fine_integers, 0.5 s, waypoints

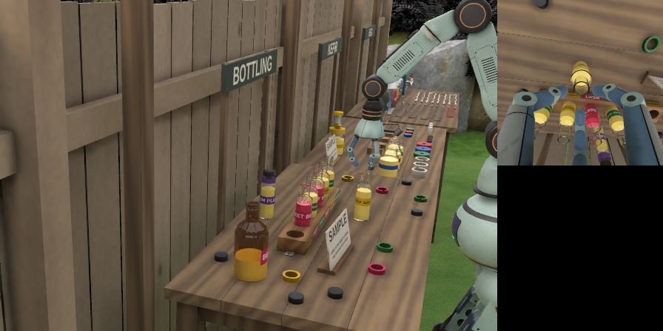R 389 -4 196, 1 0 -100, 38 92 0, 45, tips 0 -30 146, 26 15 146, -26 15 147. Base. Camera 153 1870 743, 31 -90 -30, -94 -34 4
38916,-420,19591,6117,30749,8,4474,0,-3015,14623,2631,1525,14634,-2636,1544,14670,0,0,0

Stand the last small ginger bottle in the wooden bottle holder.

38651,-331,17671,6133,30856,-4,4484,0,-2987,14619,2695,1545,14637,-2692,1574,14675,-4,25,0
